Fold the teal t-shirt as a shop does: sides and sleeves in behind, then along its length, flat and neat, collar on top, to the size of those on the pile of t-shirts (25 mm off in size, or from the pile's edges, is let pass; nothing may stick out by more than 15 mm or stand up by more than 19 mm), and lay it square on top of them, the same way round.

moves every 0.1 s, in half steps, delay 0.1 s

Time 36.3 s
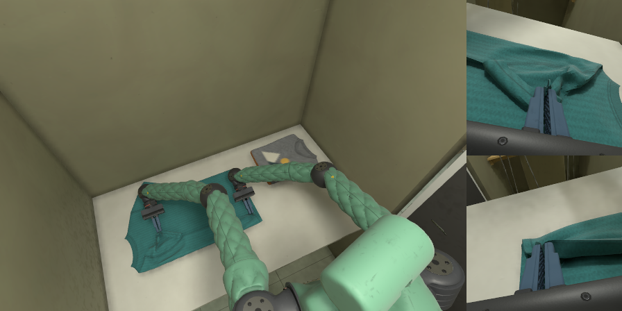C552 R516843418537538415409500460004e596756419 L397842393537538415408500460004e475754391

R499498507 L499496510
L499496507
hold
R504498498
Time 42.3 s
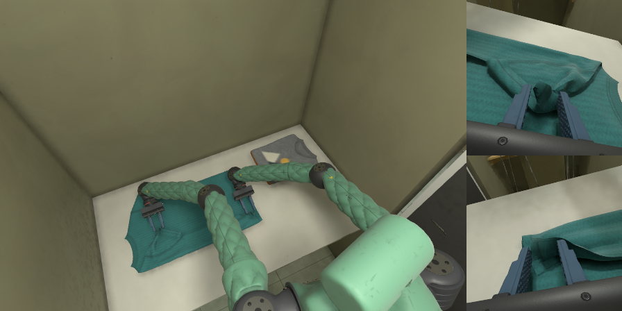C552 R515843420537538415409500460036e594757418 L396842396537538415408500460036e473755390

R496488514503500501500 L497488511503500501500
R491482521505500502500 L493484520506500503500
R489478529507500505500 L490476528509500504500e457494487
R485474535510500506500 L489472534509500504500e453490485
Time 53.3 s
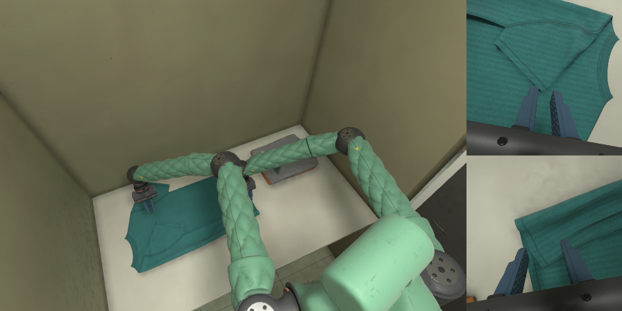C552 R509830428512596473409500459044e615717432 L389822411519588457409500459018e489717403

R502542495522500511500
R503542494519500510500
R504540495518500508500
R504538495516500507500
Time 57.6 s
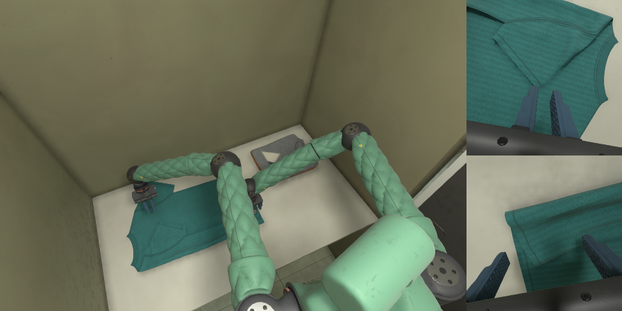C552 R514832415504600492409500459100e618710433 L389822411519588457409500459018e489717403

R479424486488500495500e486482499
R476420486486500496500e483480498 Le484516495
R475416484487500493500
R474412482487500493500
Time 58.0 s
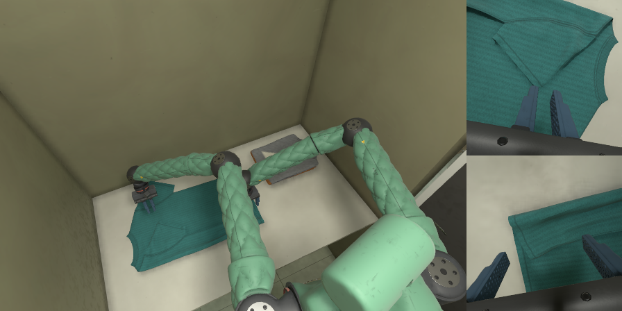C552 R509818412507598484409500459100e617703433 L389822411519588457409500459018e489716403

R471406480484500493500
R472408481484500493500
R479434486488500495500
R493474492
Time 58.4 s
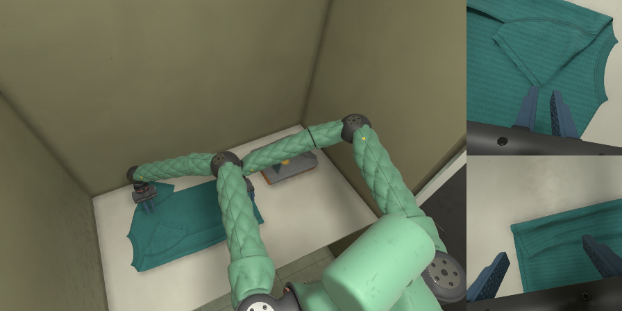C552 R503799409512596474409500459100e613697432 L389822411519588457409500459018e489716403

R503496496
hold
hold
hold
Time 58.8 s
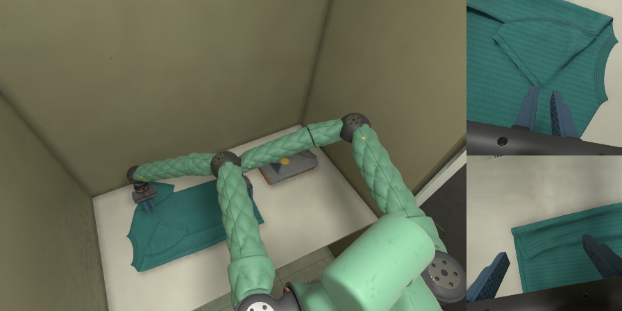C552 R502796408513595471409500459100e613697432 L389822411519588457409500459018e489716403

hold
hold
R502498499
hold
R502498499
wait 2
R511522503516502507460e500502500
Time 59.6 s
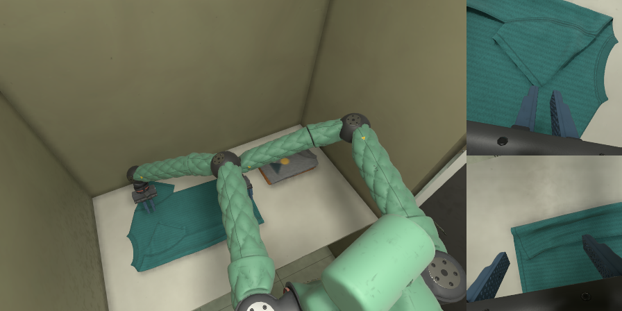C552 R501796409513595471409500459100e612697432 L389822411519588457409500459018e489716403

R520548507530502513500e507494501
R525556509535502515500e507494501
R524556510536504517500e507498501
R522554511534504516500e503504501
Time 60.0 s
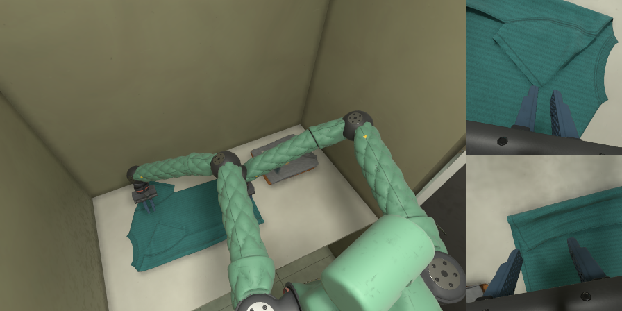C552 R505806410504599491408501461060e614694432 L389822411519588457409500459018e489716403

R521554509531502515500e496510500
R518550508529502511500
R519552506529504511500
R516548505526504511500
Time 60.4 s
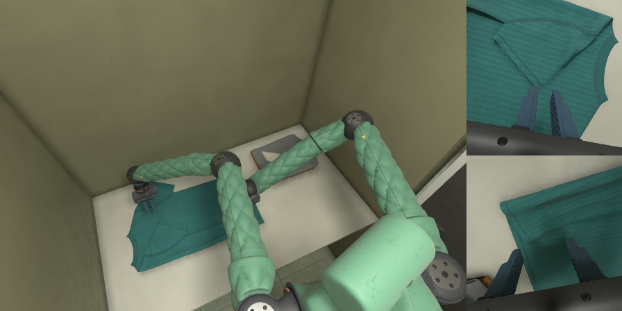C552 R509818413495599513407500463060e614693432 L389822411519588457409500459018e489717403

R516548505524502510500
R515546506521502509500
R514544504521502509500
R512542500518502508500
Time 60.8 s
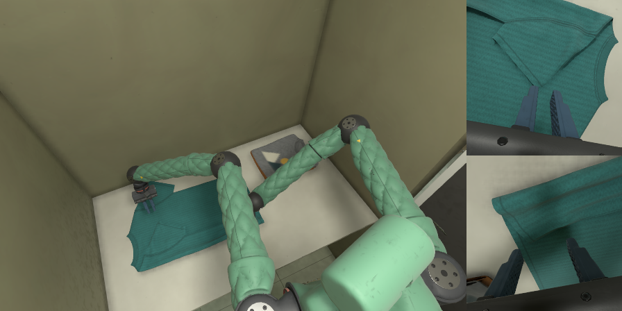C552 R511828414489595530406500465060e612699432 L389822411519588457409500459018e489717403

R510542501517500506500
R510542501515500506500
R507540501512500505500e486544496
R509542500511500503500e486542496
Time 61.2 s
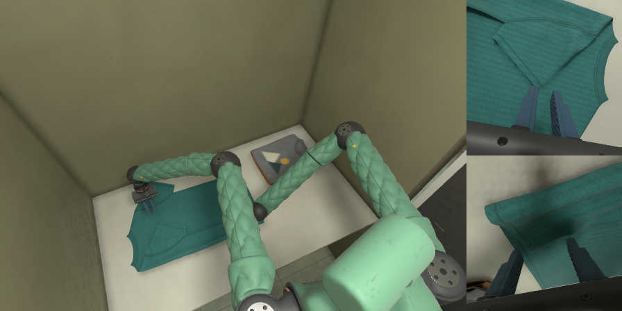C552 R513838415485590541406500465060e611708432 L389822411519588457409500459018e489717403

R506538499511500503500
R505532497509500504500
R505520497
R508514489503500501500
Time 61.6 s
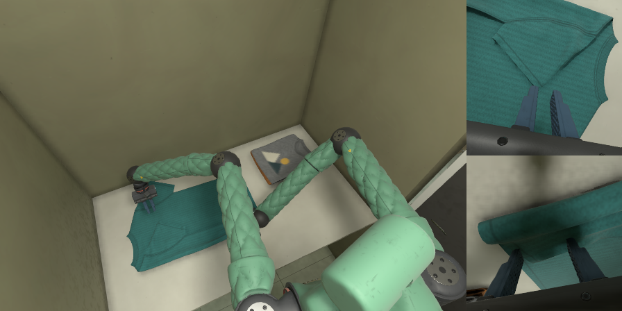C552 R514845415483587546406500465060e610716432 L389822411519588457409500459018e489716403

R510506481
R509500479
R509498479
R509498479
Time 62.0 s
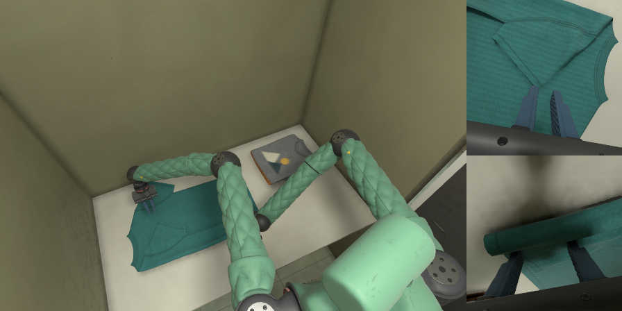C552 R515847411483586547406500465060e609718431 L389822411519588457409500459018e489716403

R510498481
R511498483
R510496481
R508496482
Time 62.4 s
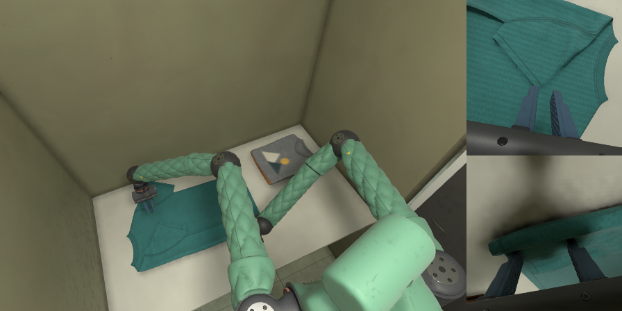C552 R517847408483586547406500465060e610719431 L389822411519588457409500459018e489716403

R509498484
R510498485
R508498486
R508498486
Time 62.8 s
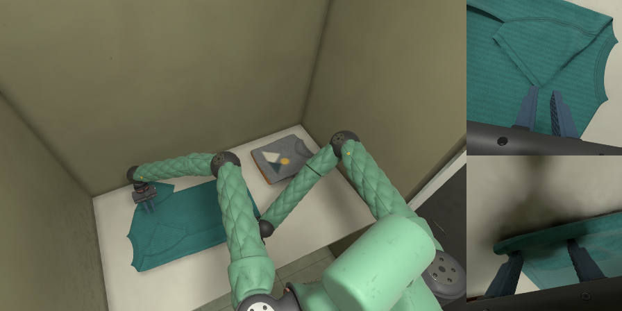C552 R518847405483586547406500465060e610720431 L389822411519588457409500459018e489716403

R507498487
R507498492
hold
hold
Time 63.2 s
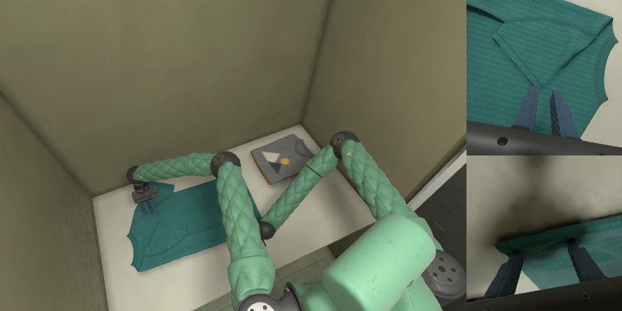C552 R519847403483586547406500465060e610721431 L389822411519588457409500459018e489716403

hold
R500484500498502501520 L501496502501496506526
R500470500496504500500 L498496505501492513500
R501462502492506502500 L500496509502488512500
R500460504489508501500e514472504 L500496512504486511500
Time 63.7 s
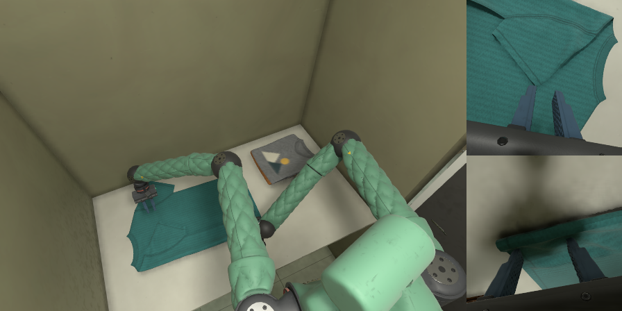C552 R519845403483587546406500467065e611719431 L388822412516589458410496457034e490717403

R498454508487510501500e516466505 L497494515507482512500
R494446510484512500500e521464505 L495496521508480514500
R495438516479518500500e531458506 L496496525509476513500
R493434520475522500500 L498496530510474515500
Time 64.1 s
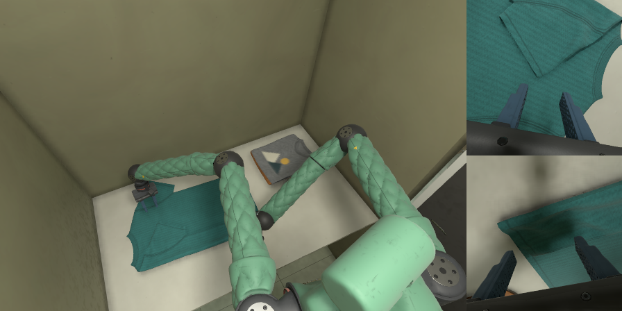C552 R518836405486591539404496474080e615711433 L387822416513592464417490445044e491717404

R490430524472524499500 L499496535511470517500
R489430526471526498500 L499494539513468516500
R490436531473528497500 L496494539512468514500e485506497
R486444533476530497500 L496496539512468514500
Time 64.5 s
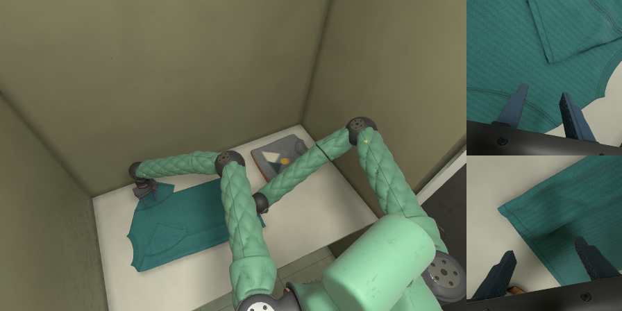C552 R516822410492597523401494492080e622702433 L387822423510596473431487428044e493716404

R486460533481530499500 L495496537511468512500
R487470535486528499500 L495496532510472510500
R493484520493516499500 L496496518506482506500
R498494505497506499500 L501496506
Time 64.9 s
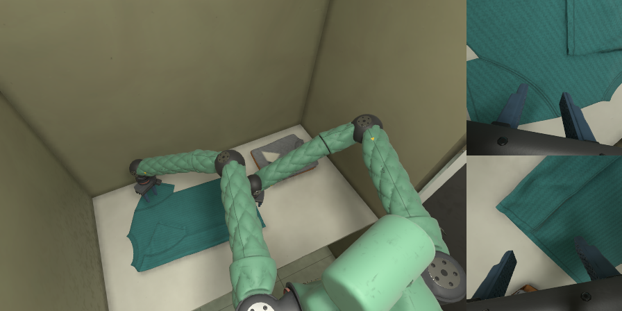C552 R513813417496600509401495514080e625700433 L385822431506598483451488414044e493715404

hold
hold
hold
hold
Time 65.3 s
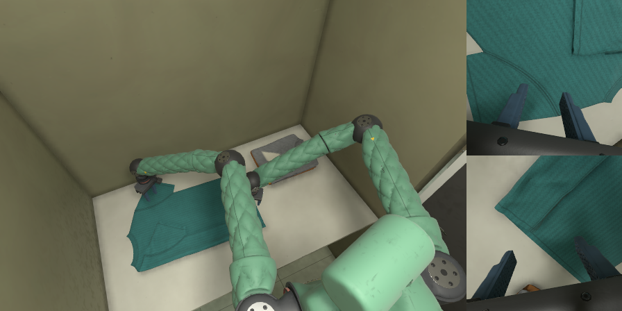C552 R512813418497600508402496517080e625700433 L385822432506598484453488412044e493715404

hold
L501498497
R502496499
hold
L502494499
hold
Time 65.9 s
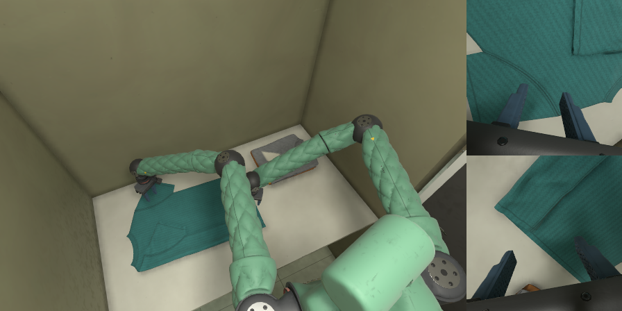C552 R512813418497600508401496517080e625700433 L385822432506598484453488412044e493716404

R499498507500506500464 L500496504501494502500
R495498523498518501500 L497496515505484504500
R489498538496526500500 L494498526506476506500
R487498543494530501500 L493498529507472508500e477518495
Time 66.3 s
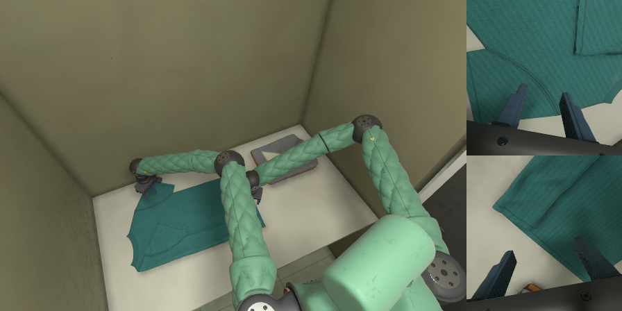C552 R512813421497600508403496522080e625701433 L385822434506599485458489410044e492716404

R488498548496530500500e488518500 L493500529507472508500
R490500549498528501500 L494500526507474505500
R490500553498530501500 L496502525507474505500
R490502556496530500500 L494502526506474506500
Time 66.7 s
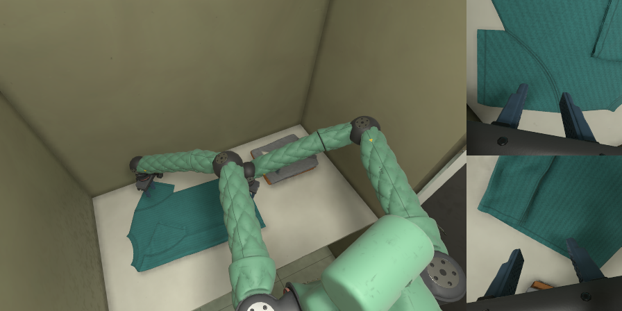C552 R509813431499600505410497542049e624703433 L383823440504599490477492403044e490717403

R490504560496532500500 L496504525505474504500
R487506564498532501500 L493506524506474503500e469528490
R487510564498532501500 L493506524506474503500e465524490
R487512569500532500500 L493506524506476503500
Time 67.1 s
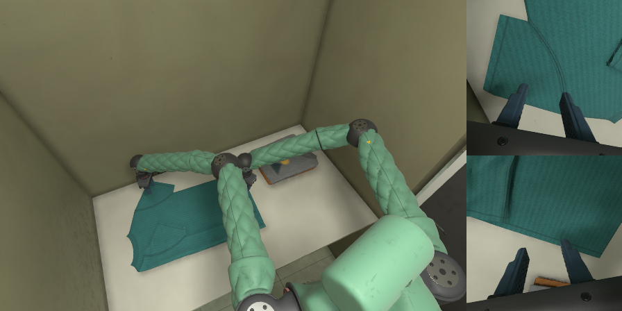C552 R506815444499600502422498562044e622707433 L381825446502600495496495400044e489719403

R490516569500532500500 L494508522505476504500
R489518572500532500500 L494506522504476503500
R490522576498532501500 L495506523504476503500
R488524577500532500500 L495508521504478503500
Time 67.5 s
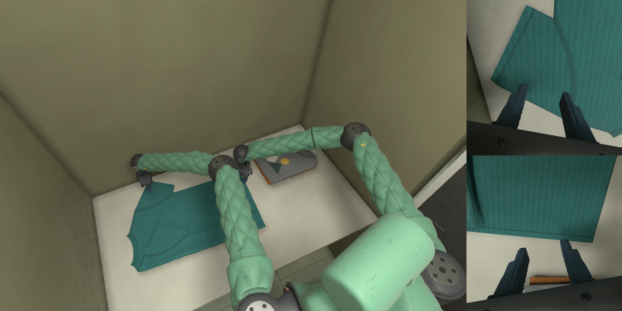C552 R503819459500600501439500579044e618712433 L379827451500600498515498401044e486721402

R488530582500534500500 L495510521503478501500
R486534583501534502500 L493510520503478501500
R491528567501528502500 L494508515503482501500
R498514533503514501500
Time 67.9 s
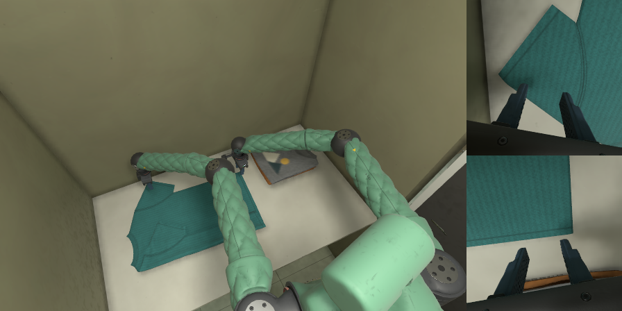C552 R501824474500600499457501590044e610720431 L378830456500600499529500404044e482725401

L504494500500498500500
hold
hold
hold
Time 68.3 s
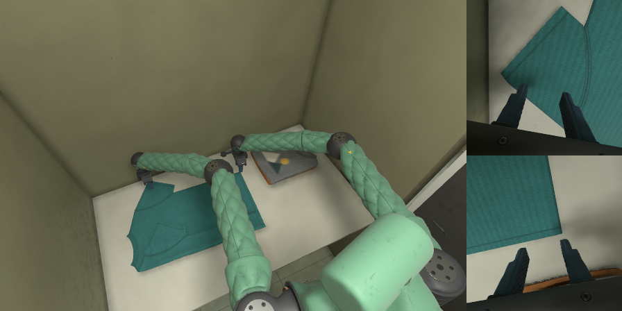C552 R500827481500600500465500594044e608722431 L377831457500600500535500406044e482726401

hold
R500498500
hold
hold
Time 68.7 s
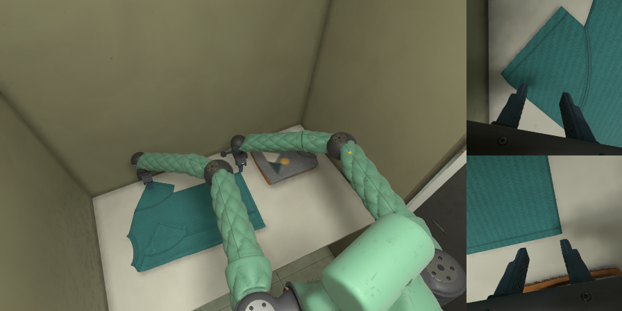C552 R500828481500600500465500594044e607722430 L377831458500600500535500406044e481726400

hold
R504528503500500500493 L498518508500500500496e454540479
R506560506 L493544520e433560469
R504574507 L489556522
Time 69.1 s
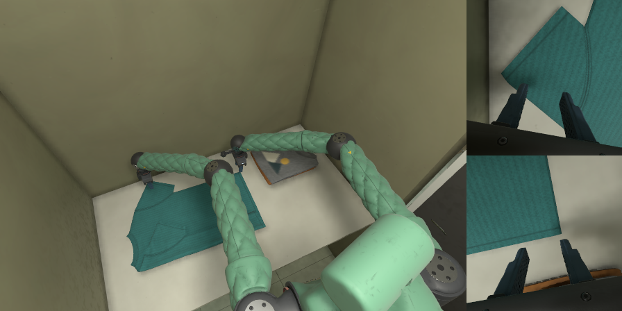C552 R500829482500600500465500594044e606723430 L377832458500600500535500406044e480727400

R502562508 L492548523
R504548503 L494538515503500501500
R507534501 L500528509
R506522499 L504518503
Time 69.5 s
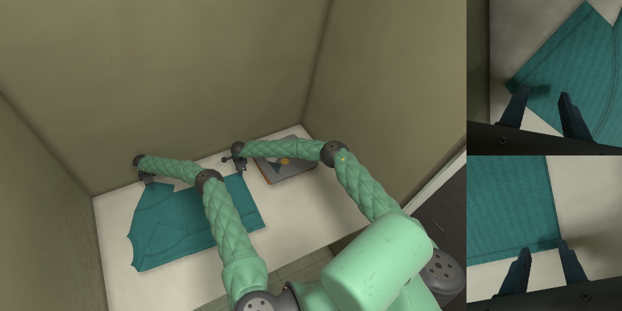C552 R500844483500600500465500594037e603733428 L374844463500600499535499406040e472736396

R504518498 L504514500
R501514497 L502512499
R499512498 L500510500
R502506499 L501506497
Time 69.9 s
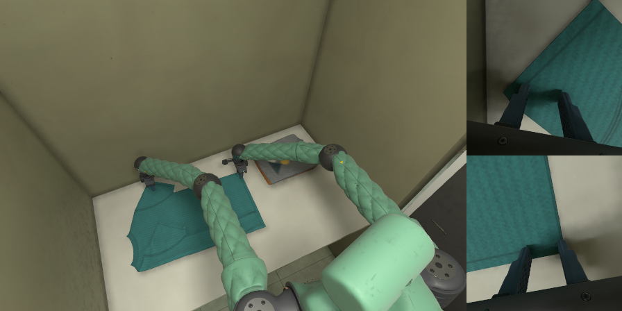C552 R501849483500600500465500594037e601737427 L375848464500600500535500406040e469740394

R504502498 L501502497
R504498498 L504498498
hold
hold
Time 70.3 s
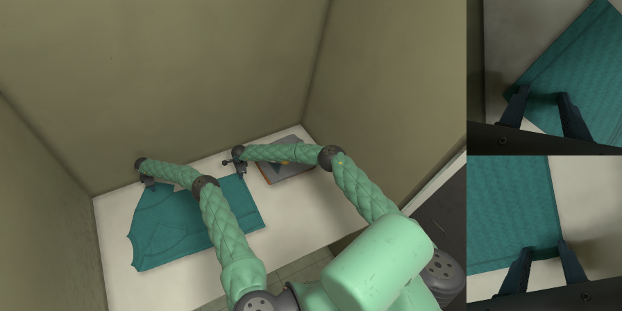C552 R501850483500600500465500594037e601738426 L374850464500600500535500406040e468742393

hold
hold
R503498494500500500490 L504494491500500500490
R505498488 L507494487500500500490
R506498490 L508494489500500500490
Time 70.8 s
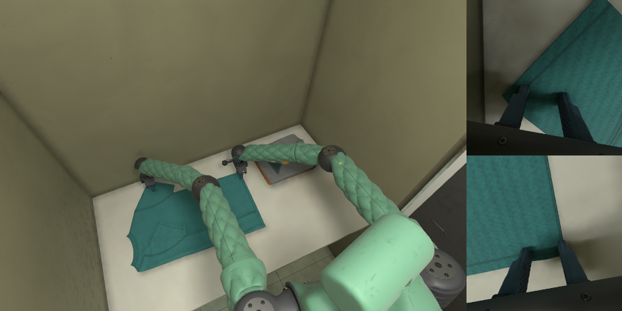C552 R501850483500600500465500594037e601738426 L374850464500600500535500406039e468742393

R504498495501500502496 L506494494500500500497
L503496496
hold
hold
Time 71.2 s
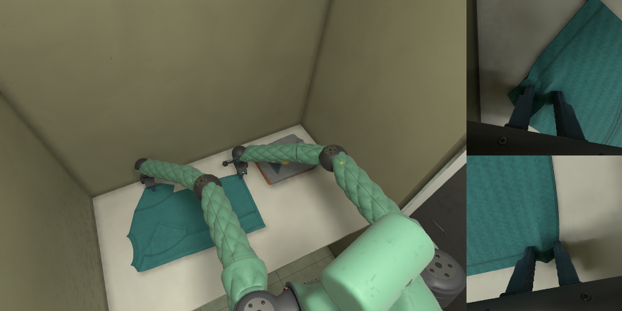C552 R501850482500600500465500594026e602737427 L375850463500600500535500406027e470741394

hold
R505498493502500499490 L505494493500500500490
R506498490 L508494489
R507498492500500500500 L507496492501500502497
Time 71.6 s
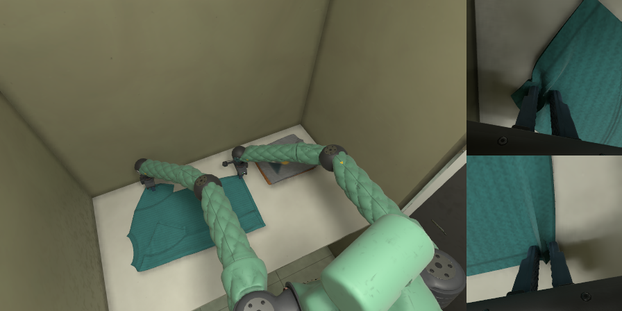C552 R501850481500600500465500594016e602737427 L375850462500600500535500406017e470741394

L504496495
hold
hold
R505498493500500500492e477514492 L504496491500500500493e471516484
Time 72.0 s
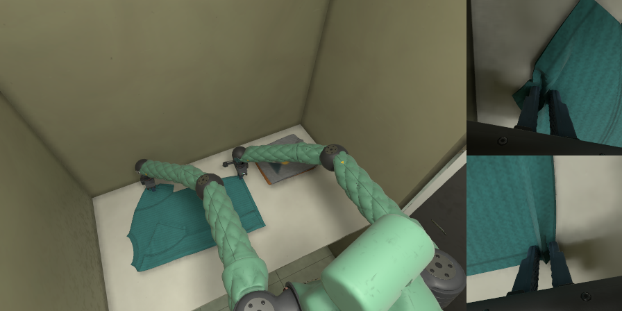C552 R502850481500600500465500594016e603737427 L375850461499600500535500406015e472741394

R508498489500500500492 L507494487500500500493
R507498492500500500492 L506494490500500500495
hold
hold
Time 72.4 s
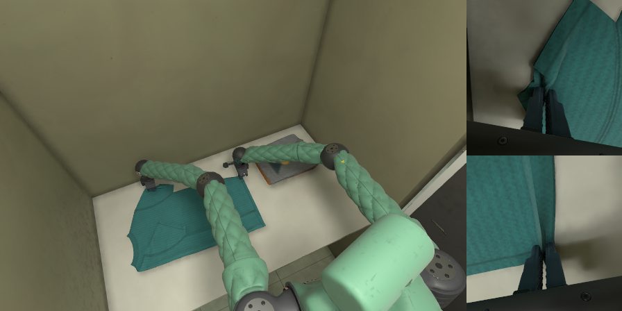C552 R502850479500600500465500594006e603735427 L376850460499600500535500406006e473739395

hold
hold
hold
R504492498503500501500 L503482496503500501500
R503486496505500502500 L504468495505500502500
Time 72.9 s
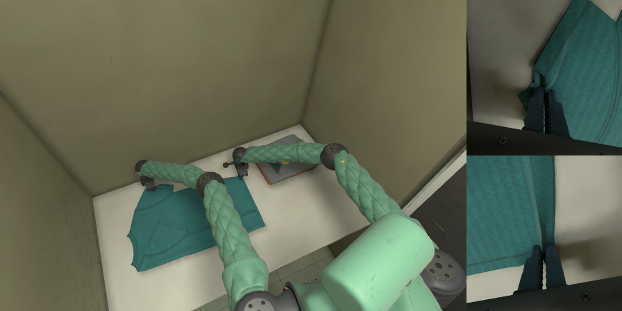C552 R502850479500600500465500594006e603736427 L376850460500600500535500406004e473739395

R504482495506500503500 L507458492505500502500
R503480494506500503500 L509456488505500502500
R504478495506500503500 L507454484506500503500e506482506
R503478494506500503500 L508454482506500503500
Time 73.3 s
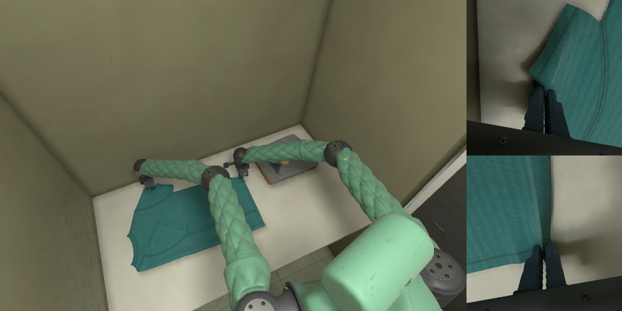C552 R502847479498600504465495594006e606732429 L377842458498600504534505406004e478733398

R507478492508500502500 L509448479506500503500
R507478487508500502500 L511446471508500502500
R507476484508500502500 L515442465508500502500e521464509
R508474482508500502500 L516438455509500504500
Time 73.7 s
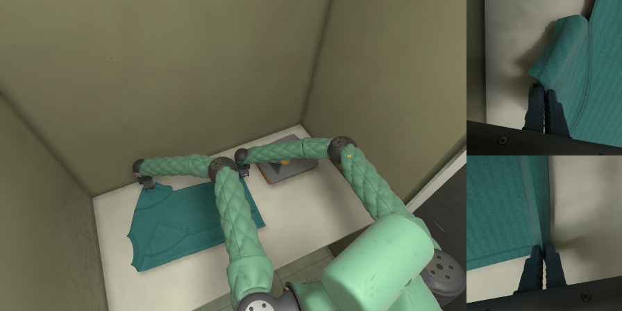C552 R503843477496599510465489593006e610728430 L378833453496599510534511407004e486723402

R510476481509500504500 L520440450509500504500
R512478480509500504500 L523448446509500504500
R513480477509500504500 L522452445508500502500e525466504
R512484475509500504500 L523458442508500502500e523470504
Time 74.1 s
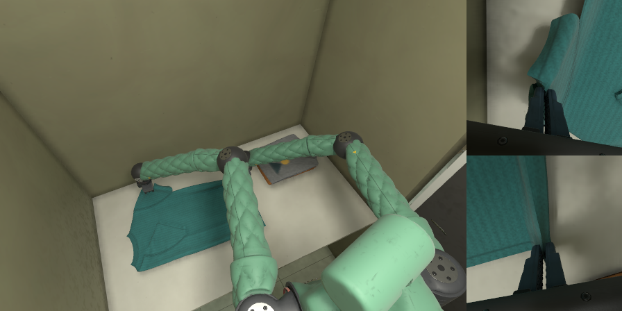C552 R505839473494598516466482592006e614722432 L382822443493598517534519408004e495711404

R512486475511500503500e501508502 L523464435509500504500e523472504
R512486473511500503500e505494502 L527470433509500504500e524476503
R512488473511500503500 L527472433509500504500
R512492473510500506500 L526482431511500503500
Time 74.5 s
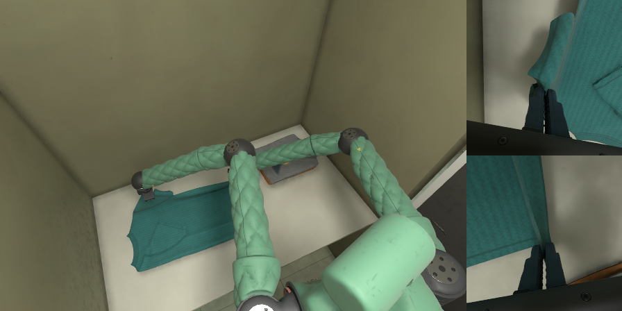C552 R507837468491597524466474591006e618718432 L386815430491597524533526409004e502701405

R512494475509500504500 L526492435511500503500
R514498476511500503500 L526502435509500504500
R512502475511500503500 L525512438509500504500e503510501
R510502476512500505500 L525518438511500503500
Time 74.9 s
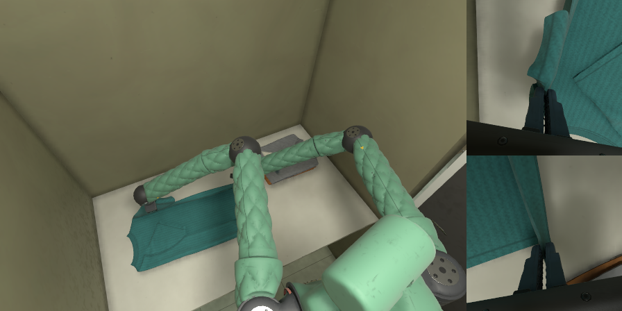C552 R509836463489594532467467588006e621715433 L391814416488594531532534412004e507698405

R510504476509500504500 L525522441511500503500
R509504479509500504500 L523526446509500504500
R507504480509500504500e495512498 L520528453509500504500
R509504484509500504500 L518530458509500504500
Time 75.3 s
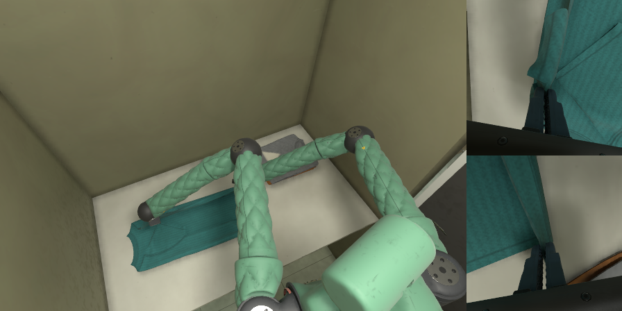C552 R510838459486591538468459586006e623716433 L396820405486591538531541414004e508701406

R507506484509500504500 L518536458509500504500
R508510486508500502500 L517540461508500502500
R507510487508500502500 L513542465508500502500
R506510490 L513544470e487542498
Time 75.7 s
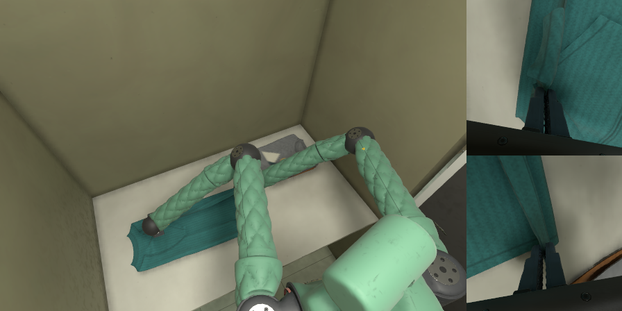C552 R511840456484588544469453583006e624717433 L399828397484588544530547417004e507708406

R506510490504500503500 L512544473504500503500
R504510491504500503500 L510540476504500503500
R506510490 L509544479
R505510493503500501500 L506542483503500501500
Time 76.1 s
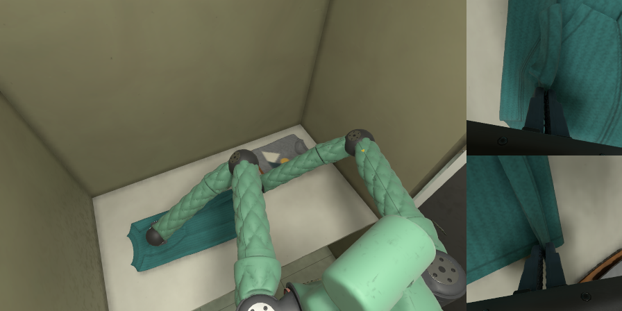C552 R512842455483587546470451581006e624720433 L400837392483587546530549418004e506716405

L506524490
L504506495
R504496498
L502496499
